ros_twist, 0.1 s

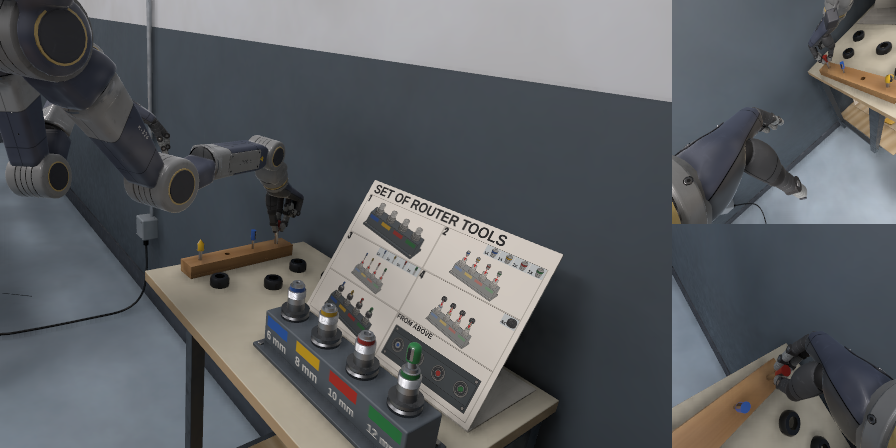R 630 75 78, 0 -1 -100, 87 50 0, 4, tips 15 36 124, 24 57 126, 6 53 124, -10 41 58, -22 41 52. L 384 340 219, 0 0 -100, -98 19 0, 96, tips 15 12 123, 21 -106 124, 4 -106 125, -13 -107 122, -28 -104 102. Base. Camera -28 -929 529, 61 72 -34, 78 -61 11

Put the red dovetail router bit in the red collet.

right_twist: {linear: {x: -0.048, y: -0.133, z: 0.115}, angular: {x: 0.00, y: -0.01, z: -0.35}}
right_gripper: {position: 0.000}
right_thumb: {thumb_x: 0.000, thumb_y: 0.000, thumb_z: 0.000}
right_index: {index_x: 0.000, index_y: 0.000, index_z: 0.000}
right_middle: {middle_x: 0.000, middle_y: 0.000, middle_z: 0.000}
right_ring: {ring_x: 0.000, ring_y: 0.000, ring_z: 0.000}
right_little: {little_x: 0.000, little_y: 0.000, little_z: 0.000}
left_twist: {linear: {x: 0.000, y: 0.000, z: 0.000}, angular: {x: 0.00, y: 0.00, z: 0.00}}
left_gripper: {position: 0.096}
left_thumb: {thumb_x: 0.000, thumb_y: 0.000, thumb_z: 0.000}
left_index: {index_x: 0.000, index_y: 0.000, index_z: 0.000}
left_middle: {middle_x: 0.000, middle_y: 0.000, middle_z: 0.000}
left_ring: {ring_x: 0.000, ring_y: 0.000, ring_z: 0.000}
left_little: {little_x: 0.000, little_y: 0.000, little_z: 0.000}
cmd_vel: {linear: {x: 0.000, y: 0.000}, angular: {z: 0.00}}
